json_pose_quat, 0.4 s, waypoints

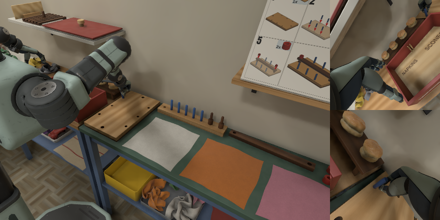R 588 51 53, 2 6 -100, 97 25 4, 0, tips 11 38 103, 14 45 104, 5 37 57, -8 34 51. L 361 423 208, 0 0 -100, -100 0 0, 81, tips 13 10 103, 18 -89 104, 3 -89 105, -11 -90 102. Base. Camera -165 -699 694, 69 44 -58, 55 -84 2
{"right": {"position": [0.588, 0.051, 0.053], "rotation": [0.011, -0.611, -0.791, -0.032], "gripper": 0.000, "thumb": [0.011, 0.038, 0.103], "index": [0.014, 0.045, 0.104], "middle": [0.005, 0.037, 0.057], "ring": [-0.008, 0.034, 0.051]}, "left": {"position": [0.361, 0.423, 0.208], "rotation": [0.001, 0.707, -0.707, 0.000], "gripper": 0.081, "thumb": [0.013, 0.010, 0.103], "index": [0.018, -0.089, 0.104], "middle": [0.003, -0.089, 0.105], "ring": [-0.011, -0.090, 0.102]}, "base": [0.000, 0.000, 0.000]}

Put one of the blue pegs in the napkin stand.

{"right": {"position": [0.589, 0.051, 0.046], "rotation": [0.011, -0.610, -0.791, -0.032], "thumb": [0.015, 0.055, 0.095], "index": [0.018, 0.028, 0.096], "middle": [0.005, 0.037, 0.054], "ring": [-0.008, 0.035, 0.048]}}
